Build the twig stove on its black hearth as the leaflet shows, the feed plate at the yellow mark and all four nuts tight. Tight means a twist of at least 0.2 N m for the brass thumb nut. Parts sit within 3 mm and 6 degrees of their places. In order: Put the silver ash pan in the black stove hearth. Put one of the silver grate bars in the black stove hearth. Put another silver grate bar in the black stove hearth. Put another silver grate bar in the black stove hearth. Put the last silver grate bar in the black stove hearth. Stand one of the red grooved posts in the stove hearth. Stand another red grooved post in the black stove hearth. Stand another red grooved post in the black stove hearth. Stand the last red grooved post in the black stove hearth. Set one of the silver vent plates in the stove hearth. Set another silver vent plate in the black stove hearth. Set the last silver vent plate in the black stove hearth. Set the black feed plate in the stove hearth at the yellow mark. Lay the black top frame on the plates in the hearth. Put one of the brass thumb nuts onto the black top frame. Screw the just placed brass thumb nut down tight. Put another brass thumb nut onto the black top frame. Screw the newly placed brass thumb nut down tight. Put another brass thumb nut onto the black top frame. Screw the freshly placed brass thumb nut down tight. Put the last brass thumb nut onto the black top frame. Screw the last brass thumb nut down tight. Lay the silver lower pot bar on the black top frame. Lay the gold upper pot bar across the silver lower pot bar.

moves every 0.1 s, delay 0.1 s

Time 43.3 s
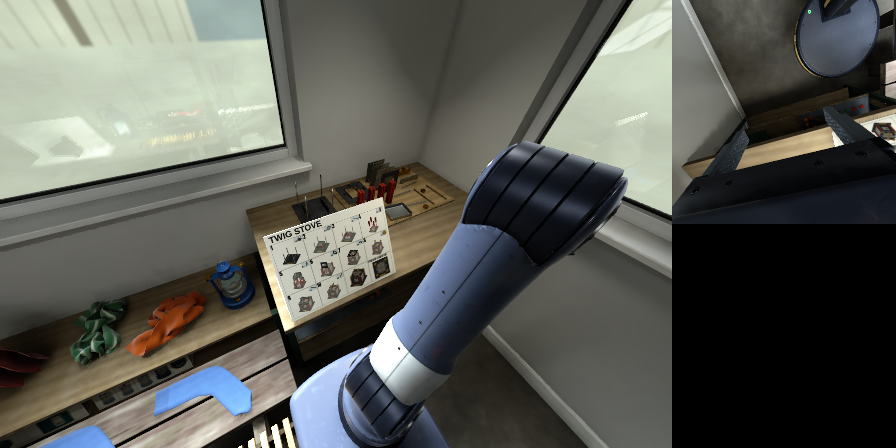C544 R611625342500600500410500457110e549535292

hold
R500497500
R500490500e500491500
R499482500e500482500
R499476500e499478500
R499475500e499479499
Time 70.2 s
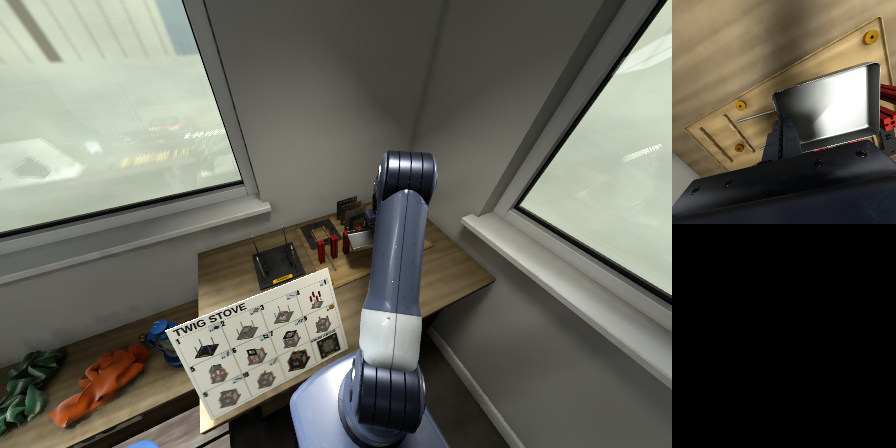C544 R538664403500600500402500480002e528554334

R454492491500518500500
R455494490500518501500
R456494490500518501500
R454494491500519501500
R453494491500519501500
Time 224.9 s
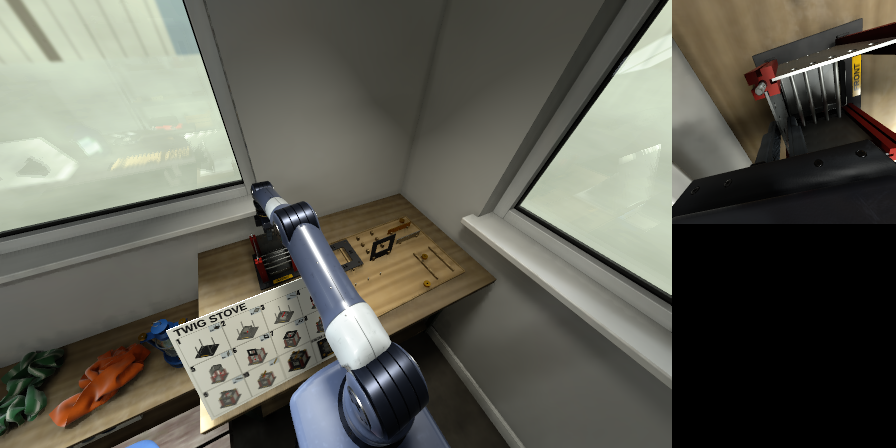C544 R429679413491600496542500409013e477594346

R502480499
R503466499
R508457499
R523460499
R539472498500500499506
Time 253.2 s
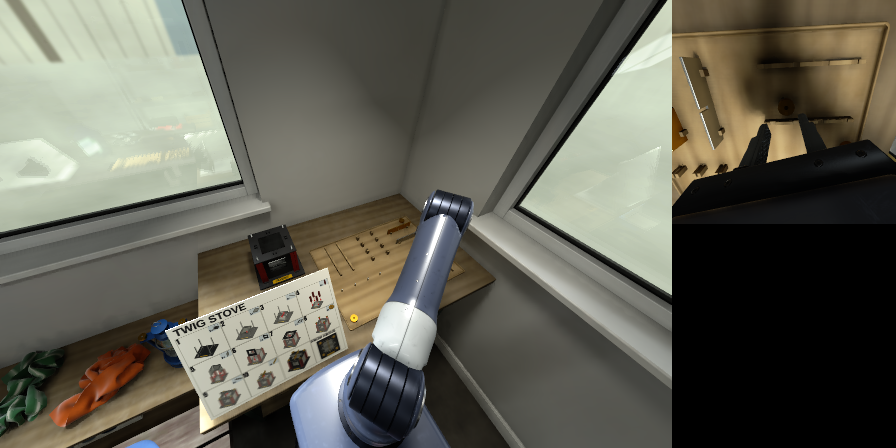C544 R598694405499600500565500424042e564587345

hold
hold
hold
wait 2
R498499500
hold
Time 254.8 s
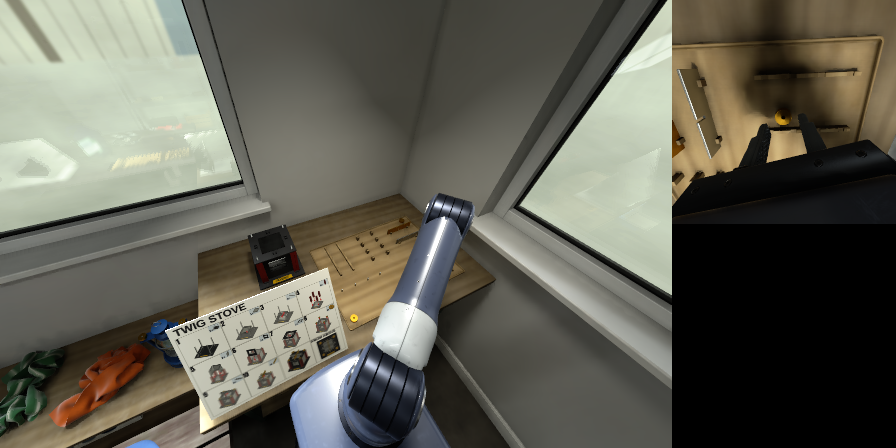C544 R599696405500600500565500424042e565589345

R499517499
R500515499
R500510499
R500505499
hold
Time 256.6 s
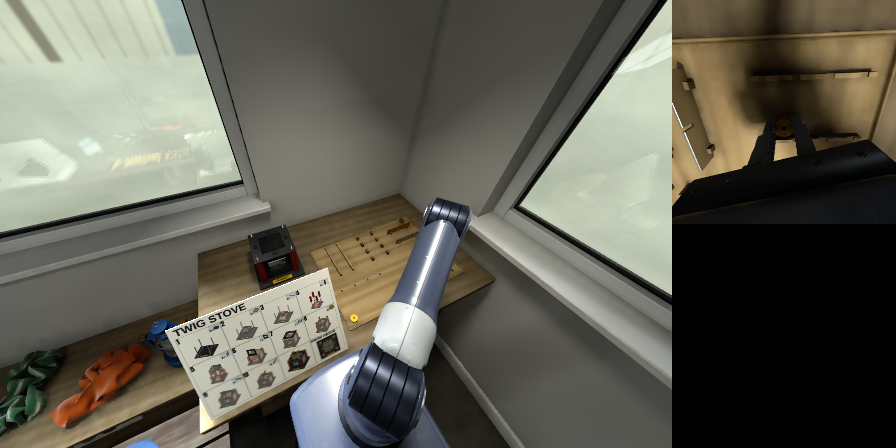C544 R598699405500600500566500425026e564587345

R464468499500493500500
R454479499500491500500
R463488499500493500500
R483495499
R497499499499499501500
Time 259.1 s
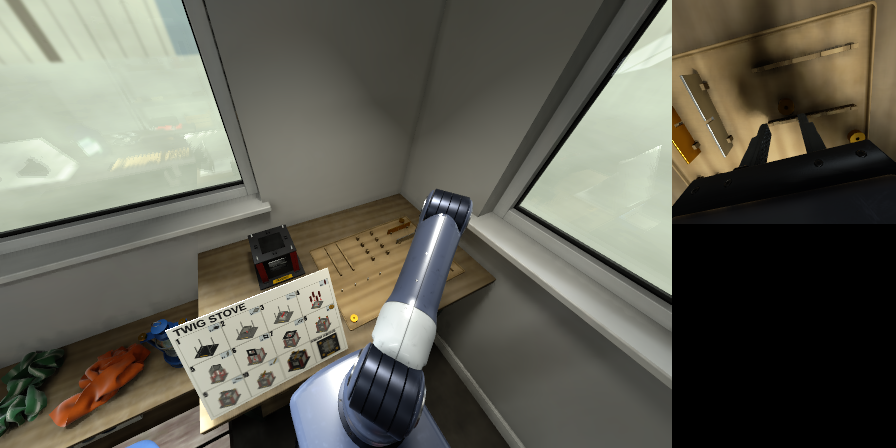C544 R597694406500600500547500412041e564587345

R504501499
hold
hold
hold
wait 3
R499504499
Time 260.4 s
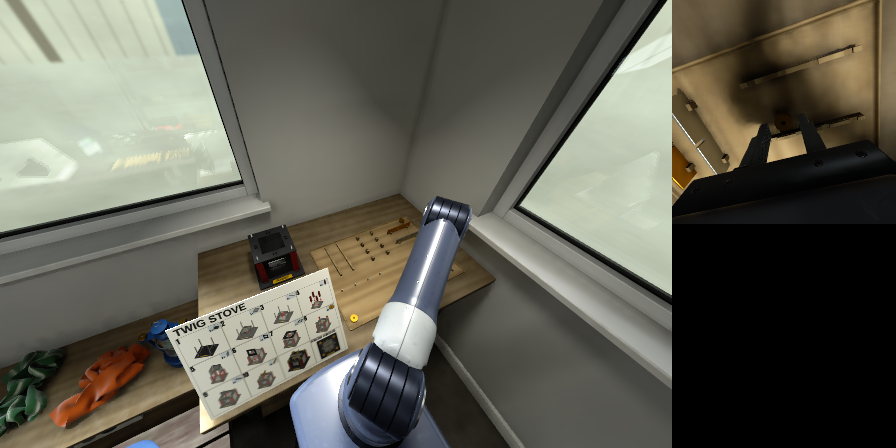C544 R598702405500600500544500410041e565592346

R500505500
hold
hold
R499499499500500500460
hold
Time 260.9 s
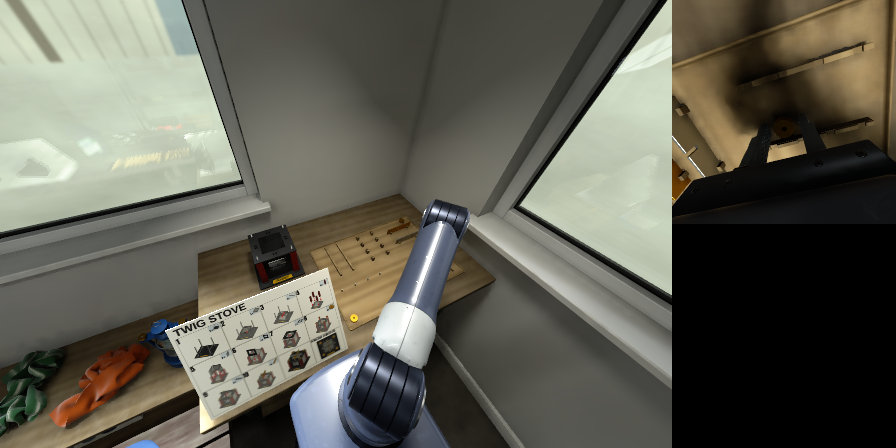C544 R598704405500600500544500410041e565593347

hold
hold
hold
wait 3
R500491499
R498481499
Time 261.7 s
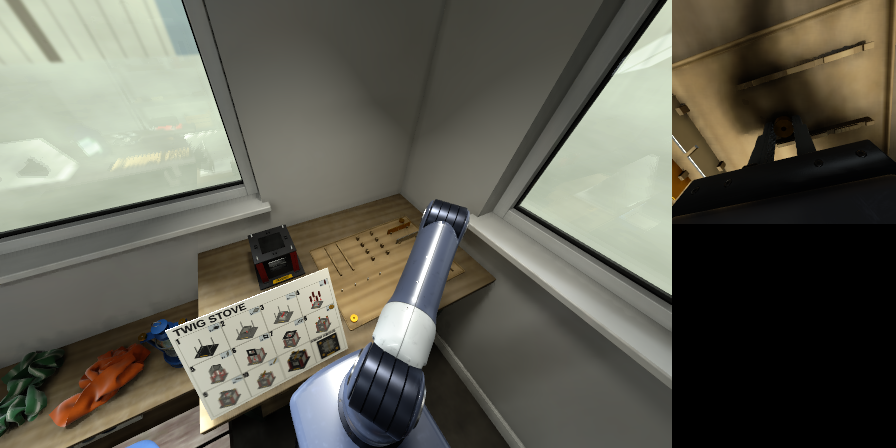C544 R598704405500600500544500410026e565593346

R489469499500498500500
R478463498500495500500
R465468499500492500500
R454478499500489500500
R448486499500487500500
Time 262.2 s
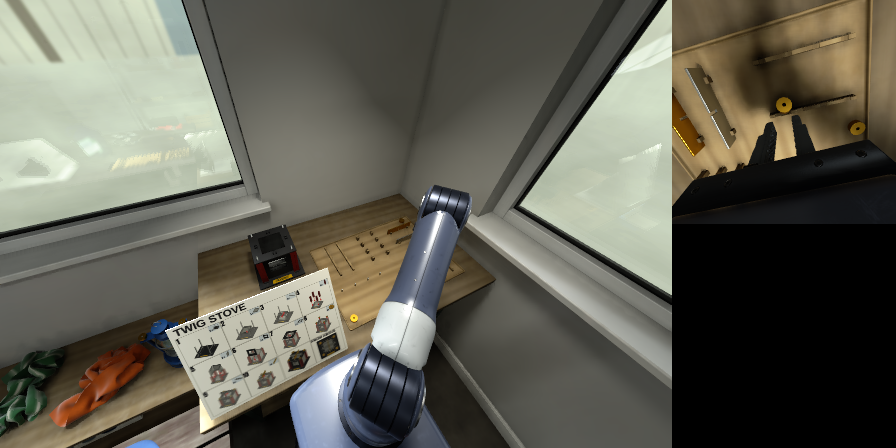C544 R587689406500600500552500415016e555577344

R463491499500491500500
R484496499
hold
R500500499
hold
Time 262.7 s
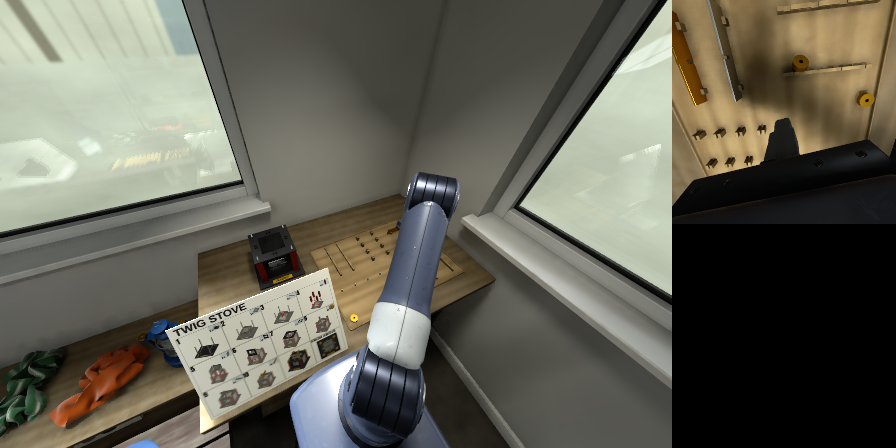C544 R574685405500600500561500420000e550573344

hold
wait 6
R505501499500501500540
R513505499500503500540
R524510500500506500540
R532513501500509500500
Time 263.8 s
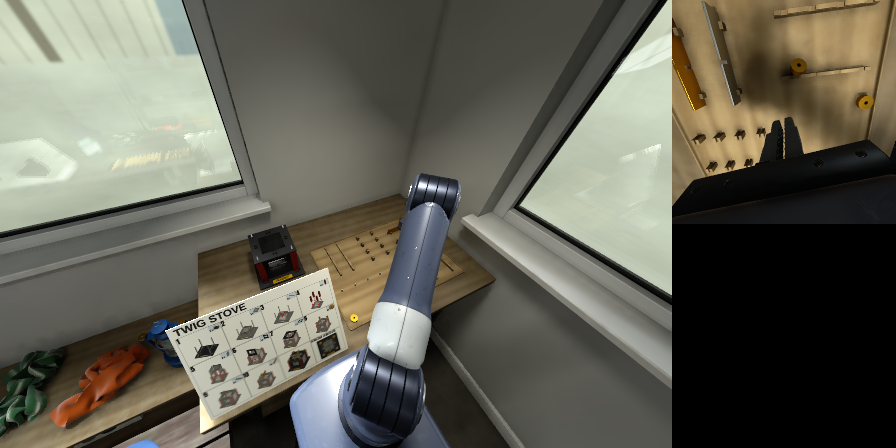C544 R578687405500600500558500419015e554576344

R536515500500510500500
R536515500500509500500
R526511500500507500500
R516507499501504500500
R507502499501502499500
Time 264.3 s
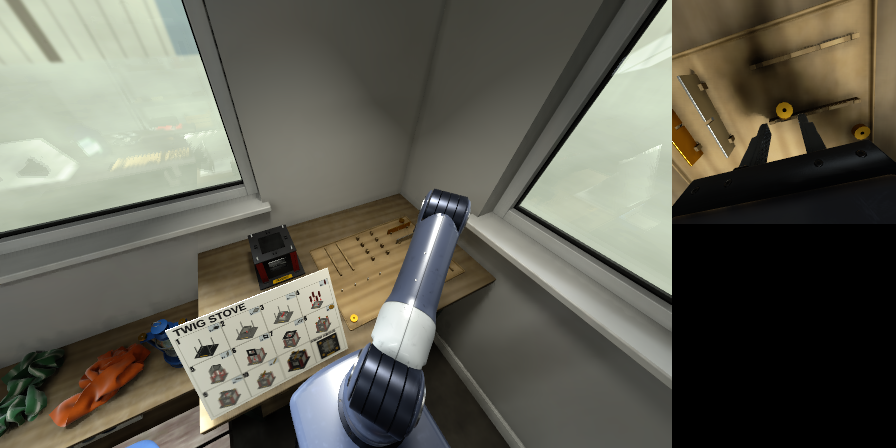C544 R594695406499600499545500411041e562586345

hold
R499499500
hold
hold
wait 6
R499503499
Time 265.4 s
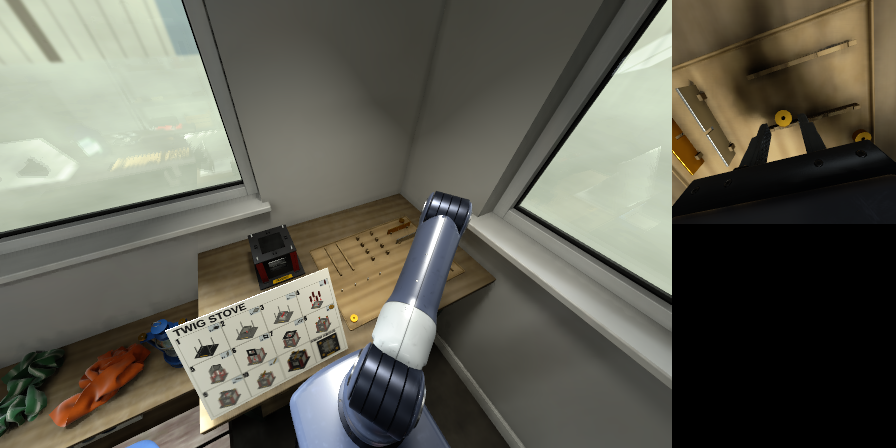C544 R596695406500600500544500410041e563586345

R497509500
R497514500
R499516499
R500515499
R500511500
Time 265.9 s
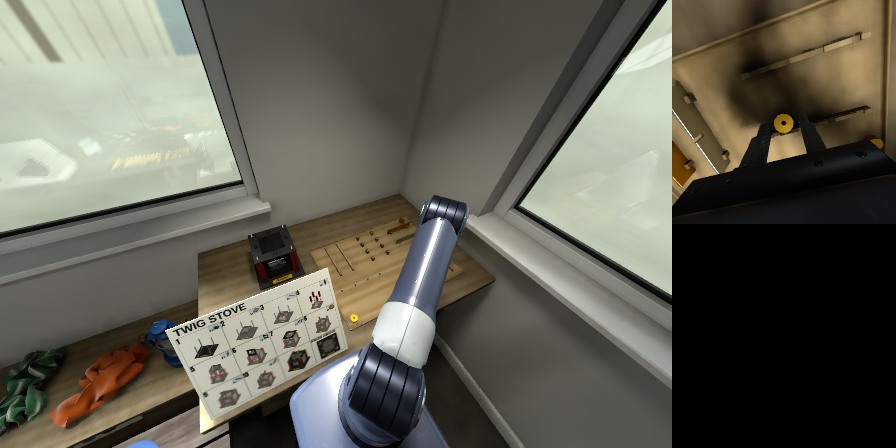C544 R595703406500600500544500410041e563591347

hold
R499501499
R499499499500500500460
hold
hold
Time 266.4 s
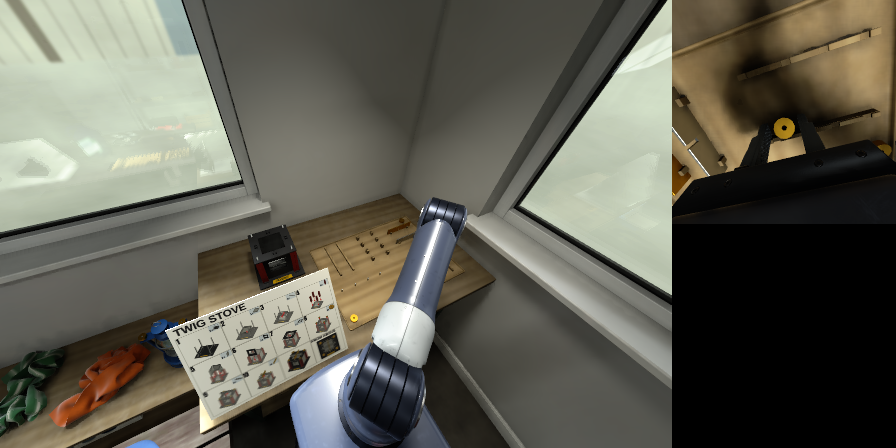C544 R595704406500600500544500410031e563592347

hold
hold
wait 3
R500491499
R499481499
R493472499500498500500
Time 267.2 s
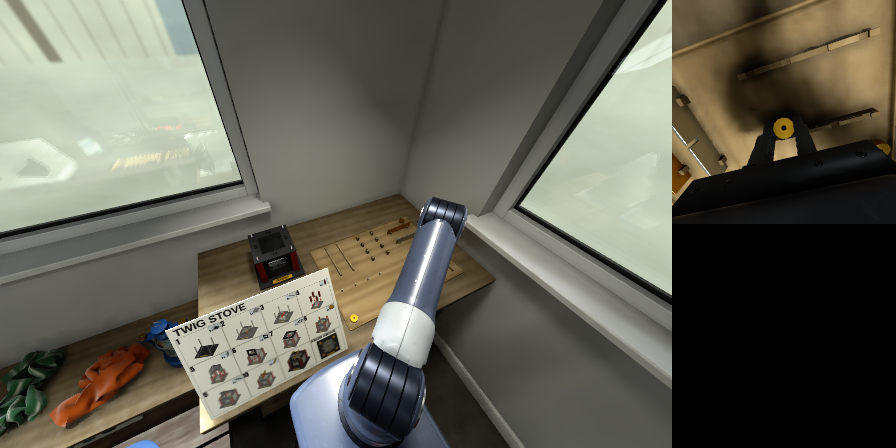C544 R595702406500600500544500410027e563590346

R485468499500496500500
R472472499500493500500
R461482498500491501500
R453487499500489500500
R449488499500488500500
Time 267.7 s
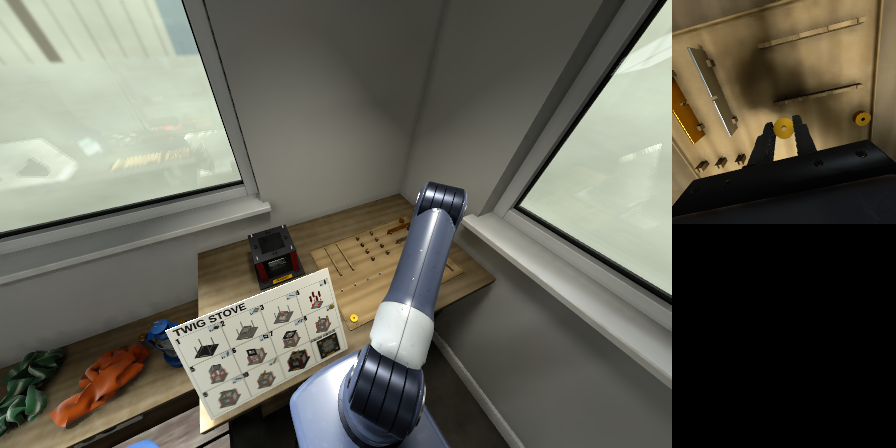C544 R581689406500600500554500416027e553576344

R447488499500487500500
R448489499500487501500
R447489499500487501500
R447488499500487500500
R448488499500487500500
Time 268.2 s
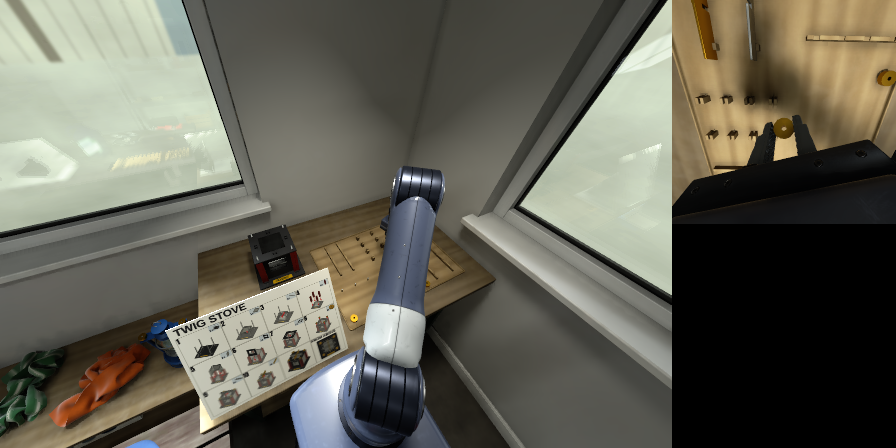C544 R555683406500600500571500430027e540568344

R448489499500487501500
R449489498499487501500
R447488498500487500500
R448489499500488500500
R449489499500488500500
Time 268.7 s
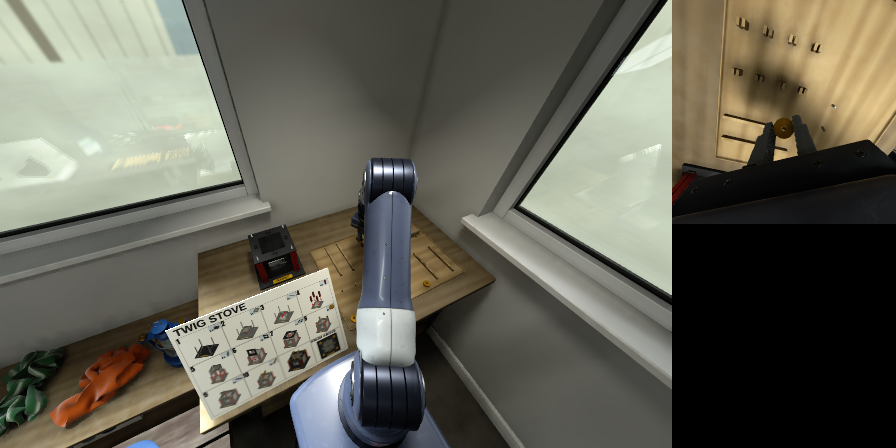C544 R524677406500600500588500452027e522562341

R449489499500487501500
R448488499500487501500
R449488499500487500500
R448488499500487500500
R449488499500488501500
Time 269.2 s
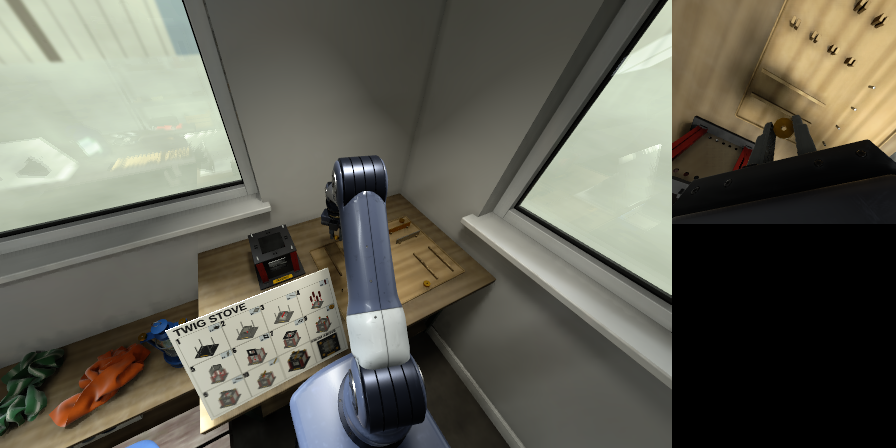C544 R495671406501600500597499475027e507561339

R449489499500488501500
R449489499500487500500
R447488499500486500500
R449488499500487501500
R448488499500487501500
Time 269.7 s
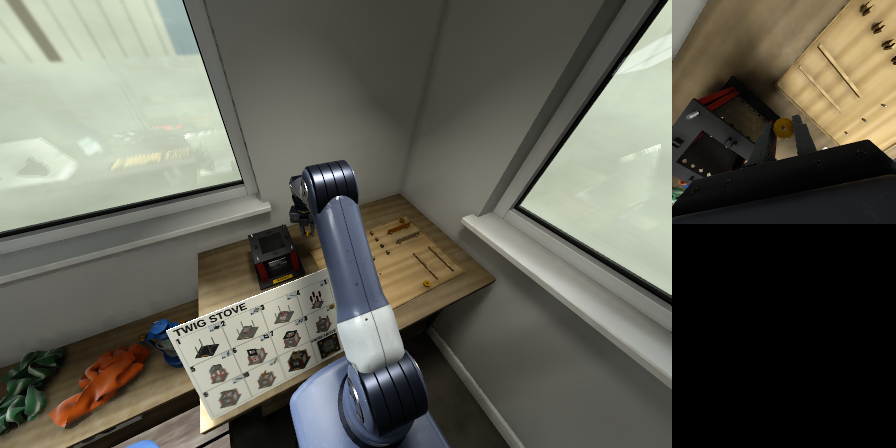C544 R467665406501600500600499499027e494564337

R448489499500487500500
R448488499500487500500
R448488499500488501500
R450488499500488501500
R451489499501487500500
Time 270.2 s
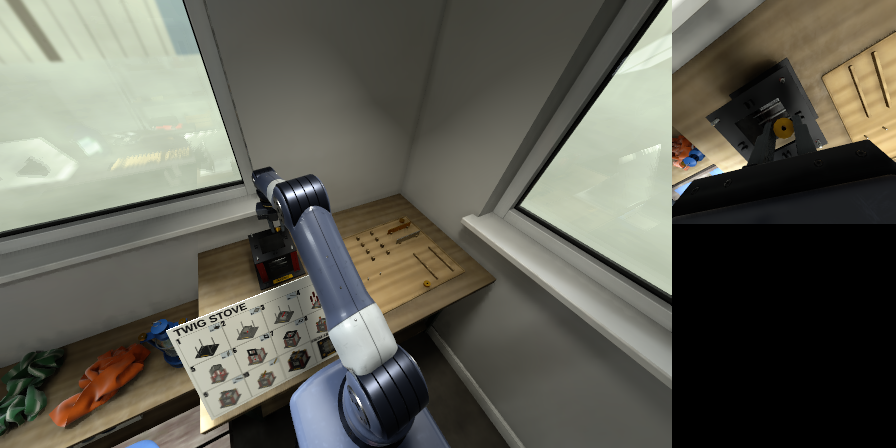C544 R438659406500600499597500523027e479574338

R452491499501488500500
R459500499500490501500
R468509501500492501500
R481515501
R493516500500498500500
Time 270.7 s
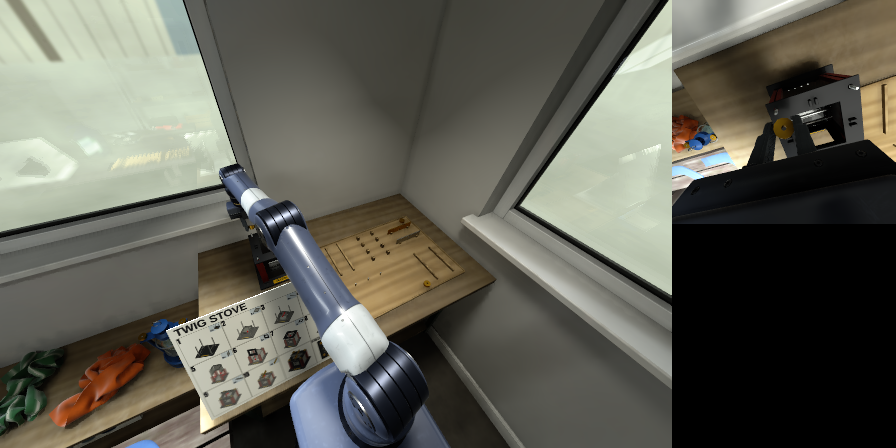C544 R415659406500600500591500541027e468594339

R500509500
hold
R502499500
hold
hold
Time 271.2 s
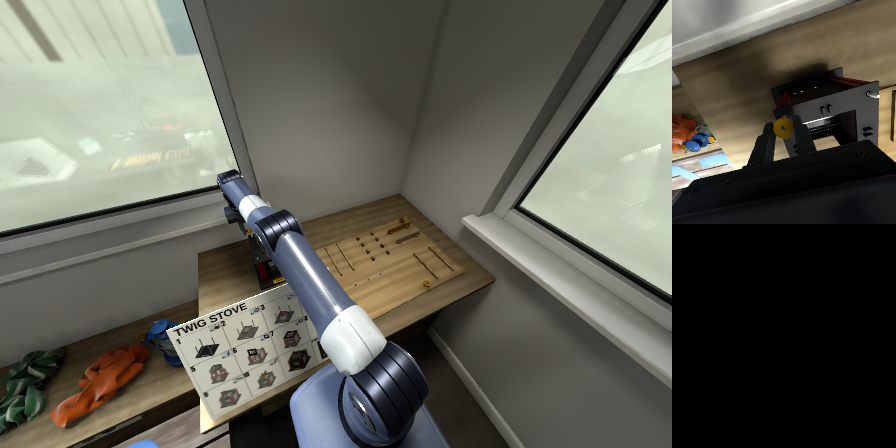C544 R415663406500600500591500542027e468596340

hold
R502499499
R503499499
hold
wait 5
R502499500502500501500
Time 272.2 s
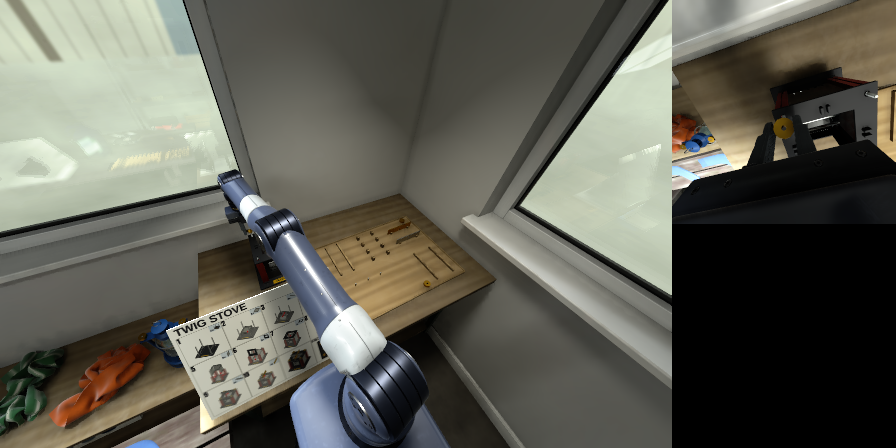C544 R415663406500600500591500542027e468595340

R501499500504500502500
R501499500506500503500
R501499500507500504500
R501499500508500504500
R501499500508500504500
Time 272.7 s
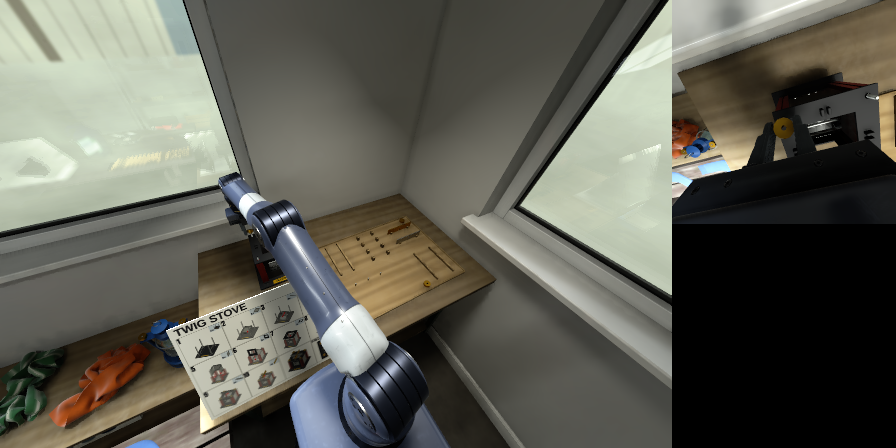C544 R415663406496599509591500542027e470583336

R501499500508500504500
R501498500508500504500
R500498500508500503500
R500499500507500503500
R501499500507500504500
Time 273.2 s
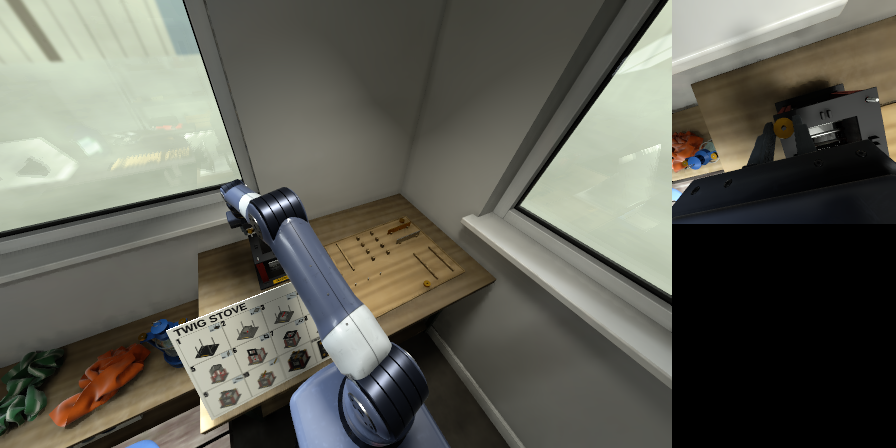C544 R415663407489596524591500542027e472574332

R501498500507500504500
R501499499506500503500
R501499499505500502500
R501499500503500501500
R501498500
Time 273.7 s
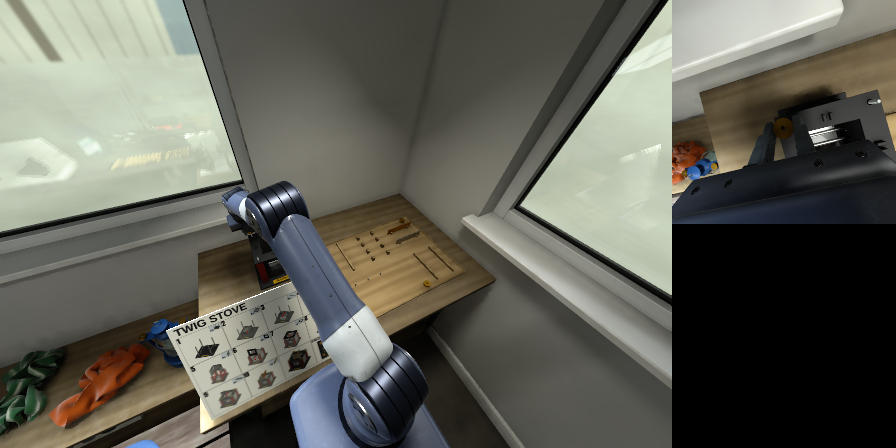C544 R415663407484593534591500542026e473569329

hold
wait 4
R502501499501500501500
R502504499
R502505500501500501500
R501505500
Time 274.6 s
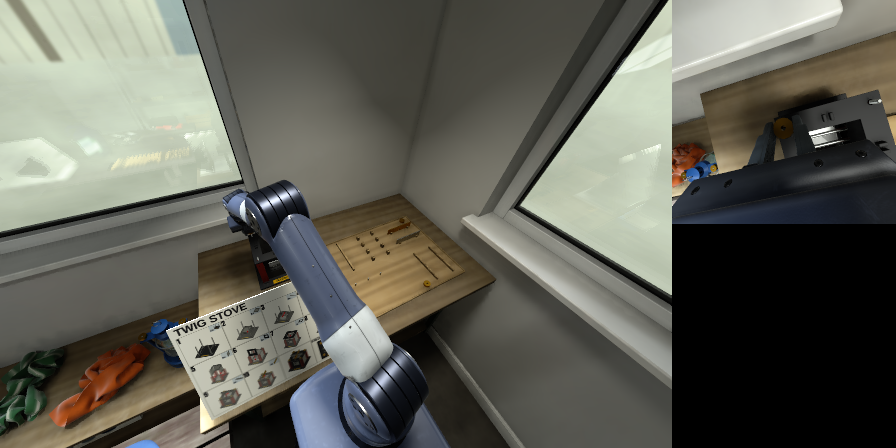C544 R415665407483592536591500542026e473569329

R502504499
hold
hold
R502501499
R502498499
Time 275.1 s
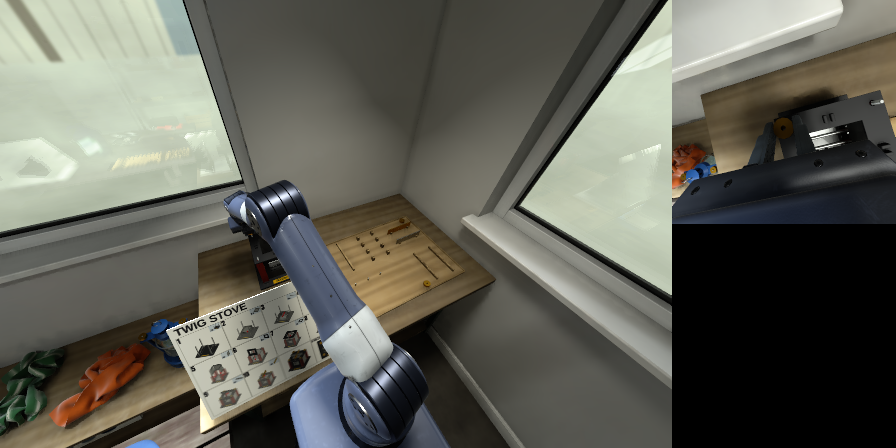C544 R415665407483592536591500542026e473569329

R502496499
R501494499
R501495499
R501497499
hold
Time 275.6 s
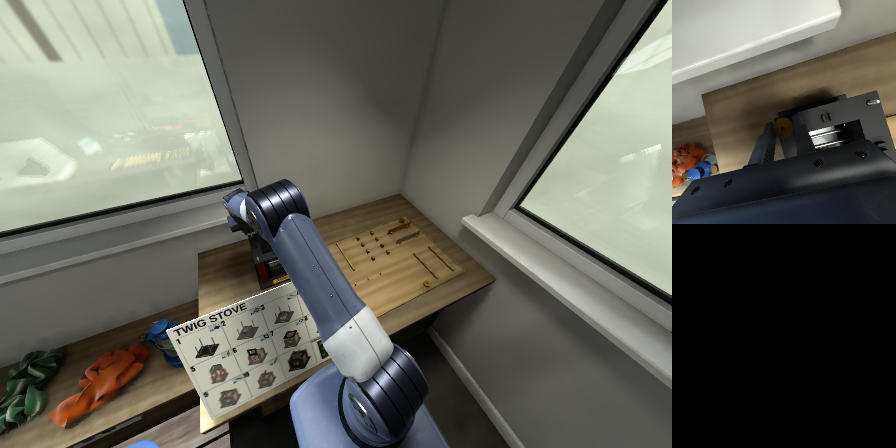C544 R415663407483592536591500542026e474568329

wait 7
R501502499
R501505499
R501506499
R501504499
R501504499
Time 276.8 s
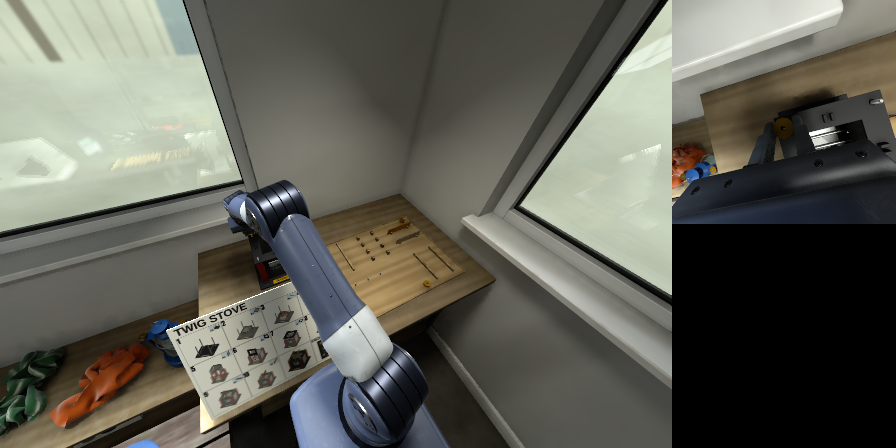C544 R415665407483592536591500542026e473569329

hold
hold
R501502499
R501499499
R501496499
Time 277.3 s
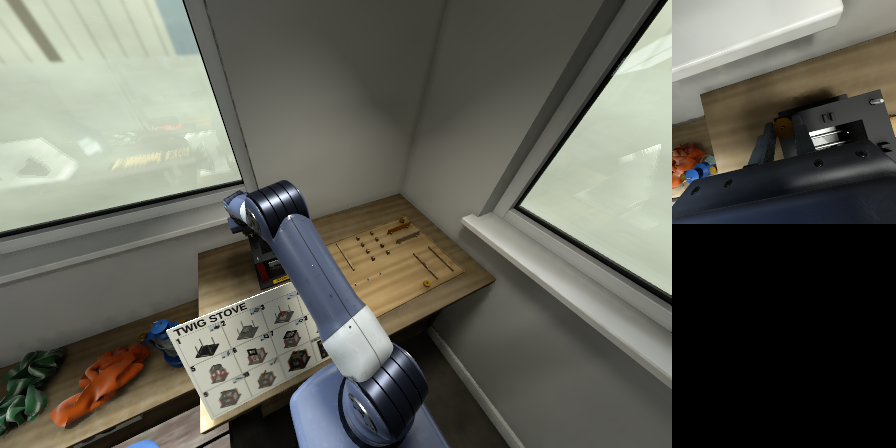C544 R415665407483592536591500542026e473569329

R501494499
R501494499
hold
hold
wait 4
R501499500502500501500
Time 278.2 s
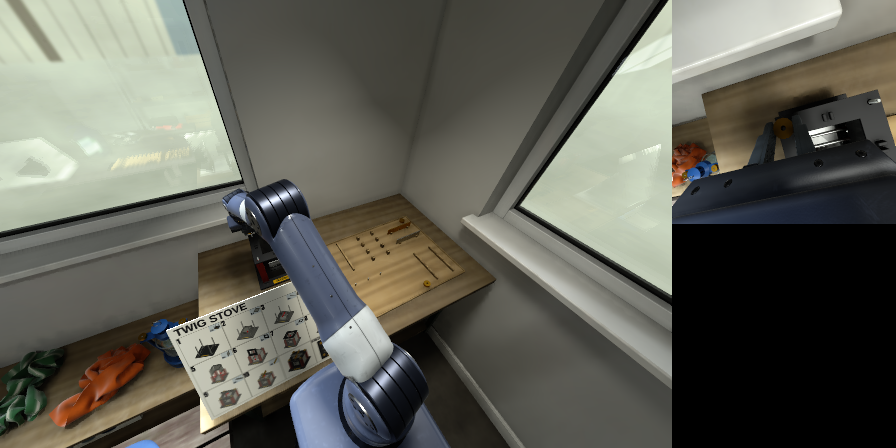C544 R415663406483592536591500542026e474568328

R501499500504500502500
R501498501505500502500
R501498501506500503500
R500499501507500503500
R500499500507500503500
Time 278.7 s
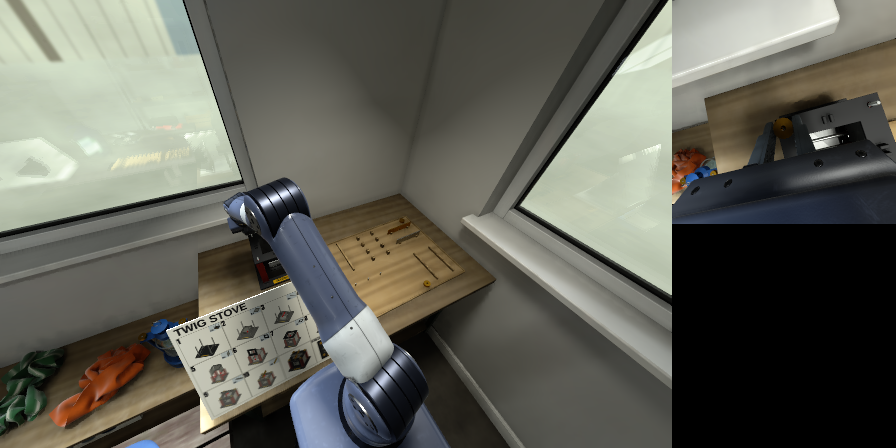C544 R415663407480588543591500542026e474566327

R501499500506500503500
R501499500505500502500
hold
hold
hold
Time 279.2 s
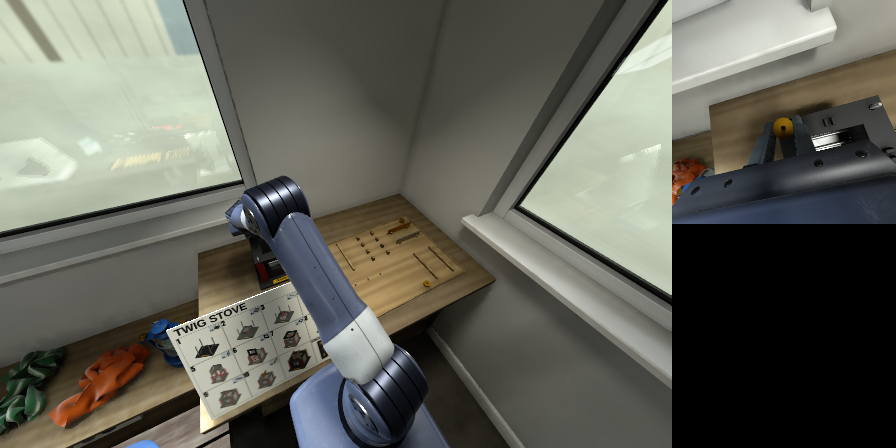C544 R414663407477583550591500542026e474565326

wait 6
R501500499
R501503499500500501500
R501505499
R502504499
R502502499
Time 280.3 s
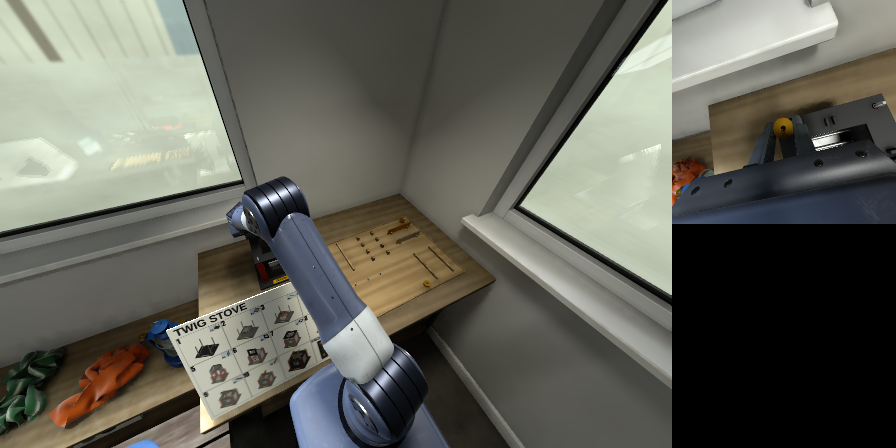C544 R414665407476583550591500542026e474565326

hold
hold
hold
R501502499
R501505499
hold
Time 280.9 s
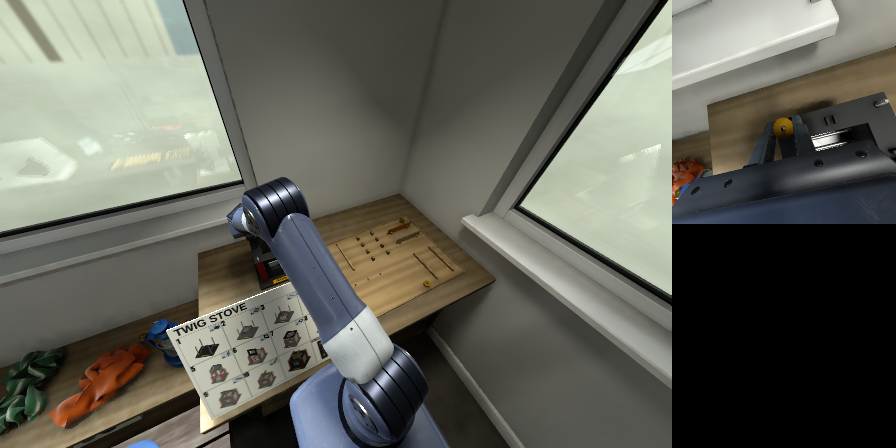C544 R414667407476583550591500542026e474566327

R501500500
hold
hold
R501499499500500500512
hold
hold
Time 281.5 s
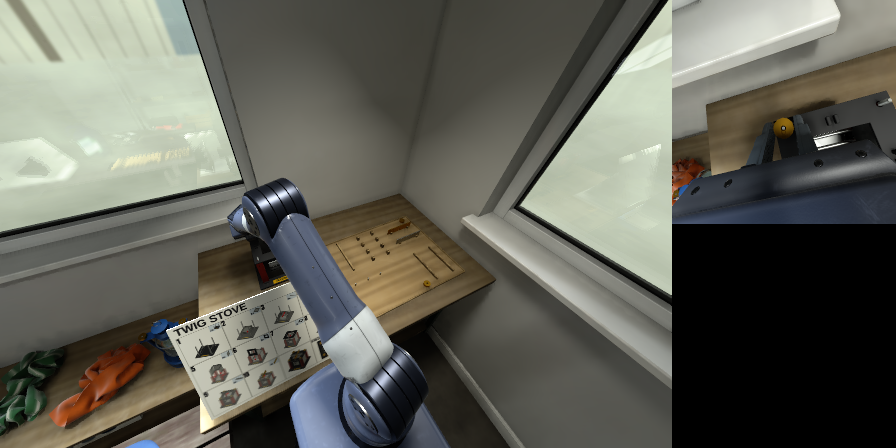C544 R414667407476583550591500542038e473566327

hold
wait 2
R502499500498500499500
R502499500496500498500
R501499499493500497500
R501500498492500496500
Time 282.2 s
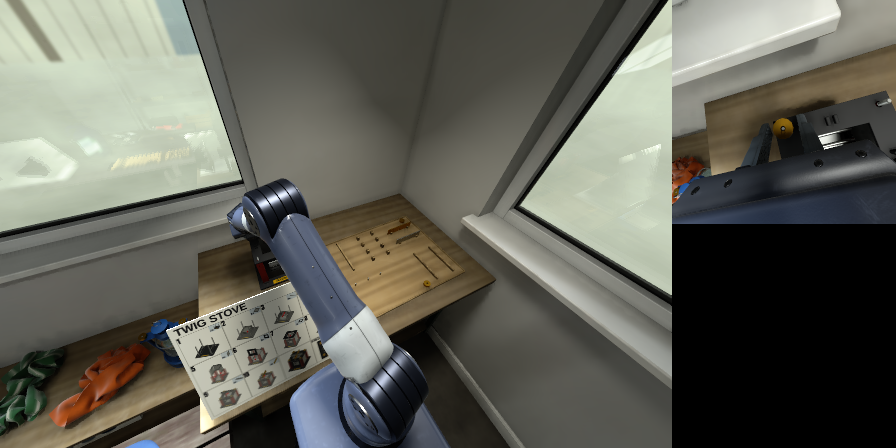C544 R415668407478586547591500542038e473568328

R501500498492500496500
R501500498491500496500
R502499499491500497500
R502499499492500497500
R502499499492499496500
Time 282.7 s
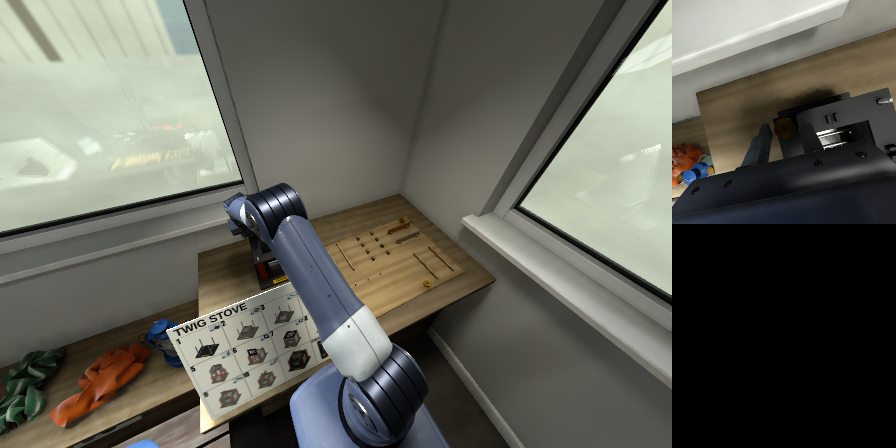C544 R415668407485593532591500542038e472573331

R501499499492499496500
R501500499491500496500
R501499498491500496500
R502499498492500496500
R502499499492500496500
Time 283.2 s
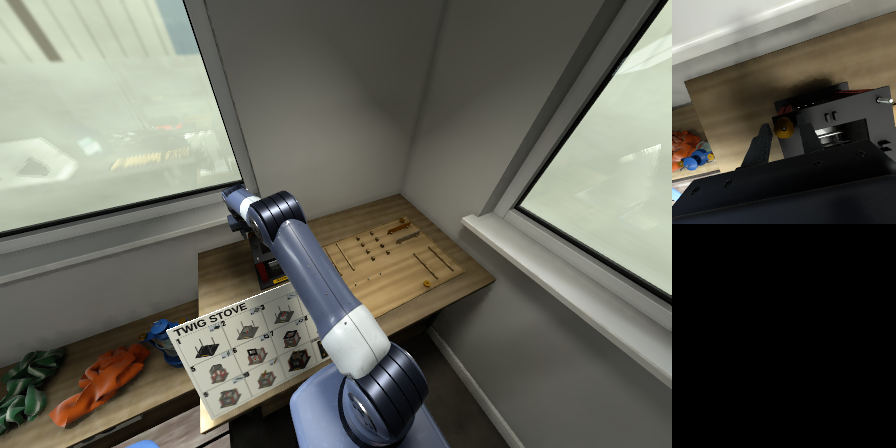C544 R415668406492598516590500543038e470581335

R502500499492500496500
R501500499492500496500
R501499499493500497500
R502499499494500498500
hold
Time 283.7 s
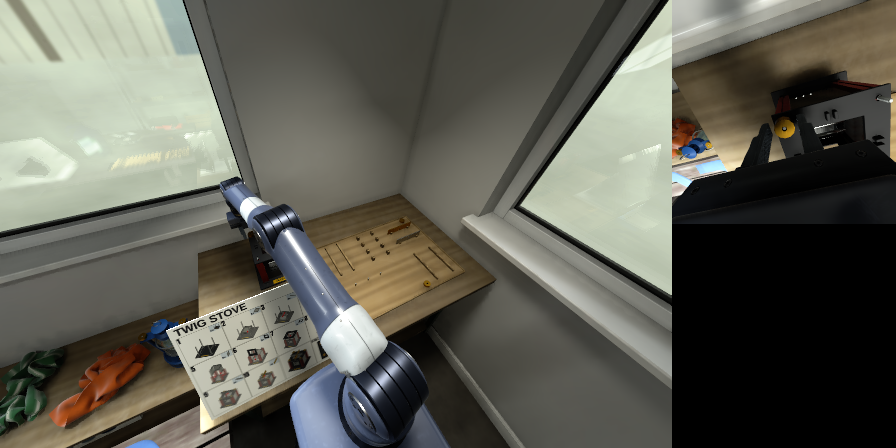C544 R415668406499600502590500543038e468594340

hold
hold
R501499499500515500462
R501499499500531500500
R501499500500542500500
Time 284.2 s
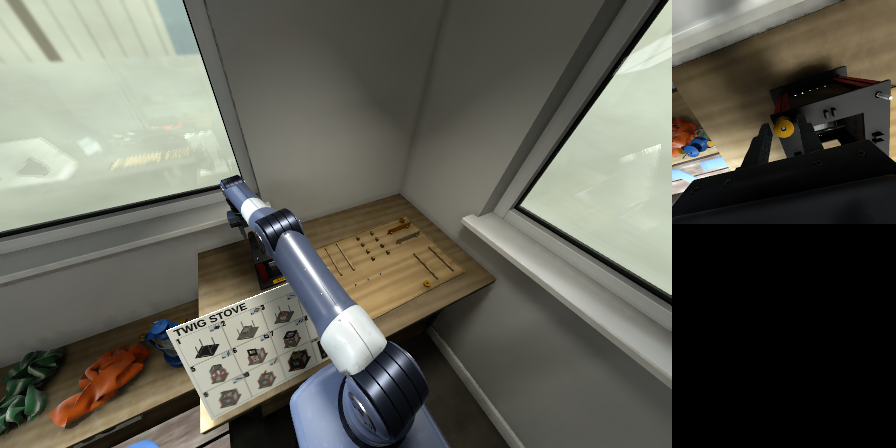C544 R415668406500600500596500528034e468595340

R501498500500550500500
R501498500500554500500
R502498500500554500500
R502498500500555500500
R502498500500554500500
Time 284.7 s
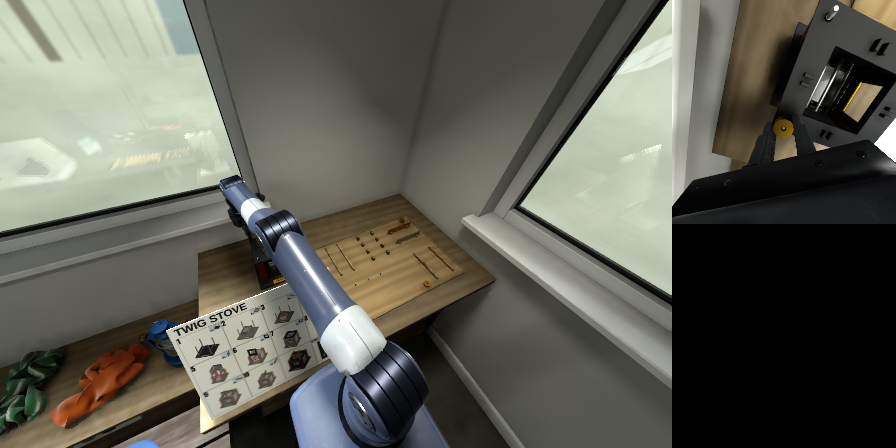C544 R415668406500600500578500437026e468596340

R502498499500554500500
R502498499500554500500
R503498499500555500500
R503498499500554500500
R503498498500555500500
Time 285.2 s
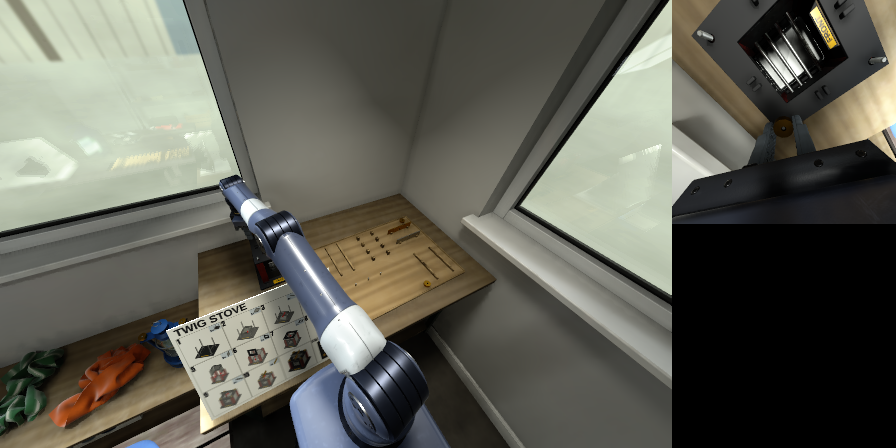C544 R415668406500600500486500401026e468597340

R503498498500555500500
R503498498500554500500
R502498498499555500500
R502498498499555501500
R501499499500555501500
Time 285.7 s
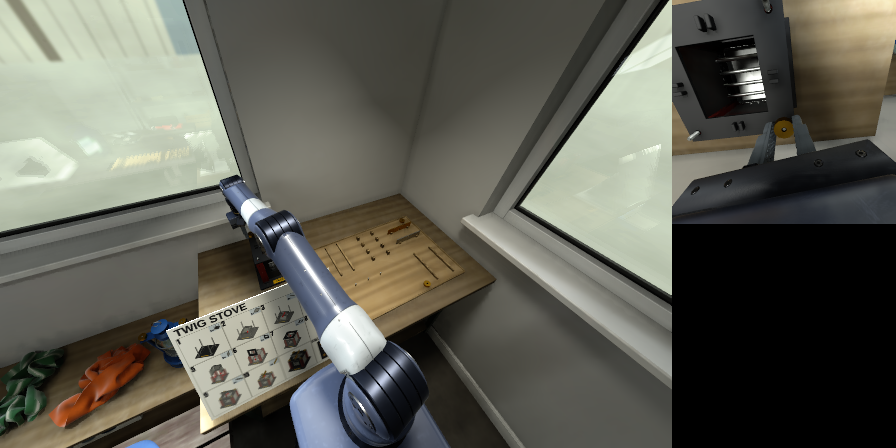C544 R415668406500600499407500462025e468597340

R501499499500554500500
R501499499500555500500
R502499499500555500500
R502499499500555500500
R502499499500555500500
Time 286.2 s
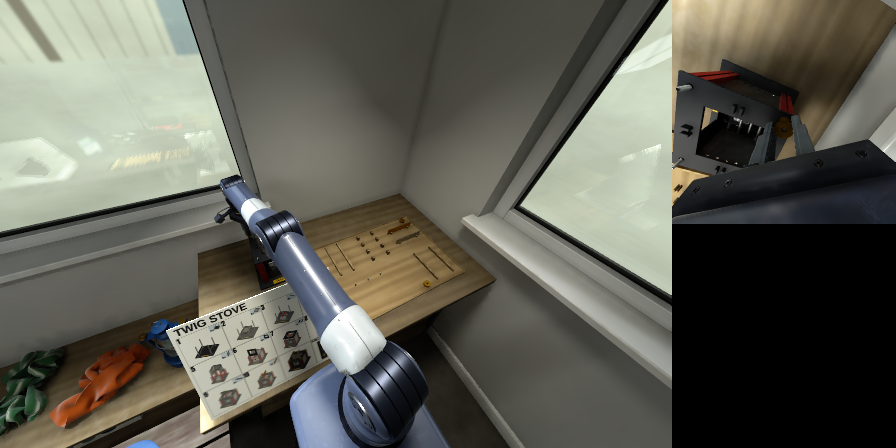C544 R415668406500600500420500561024e468597340

R502498499500554500500
R502498499500555500500
R502498499500554500500
R502498498500547500500
R502498498500536500500
